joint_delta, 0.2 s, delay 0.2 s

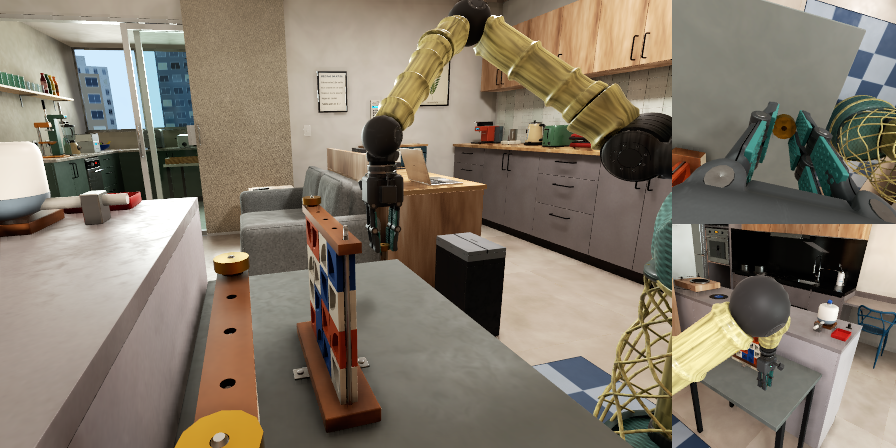R joints 161 46 -6 114 -54 -50 -50, 601 -508 103, 1 3 -100, -91 41 0, 25. Torso joints 497. Base. Camera 1145 106 350, -55 -80 -24, -82 57 -3

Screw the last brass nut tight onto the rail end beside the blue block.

R418495681431518394235492 B500500500
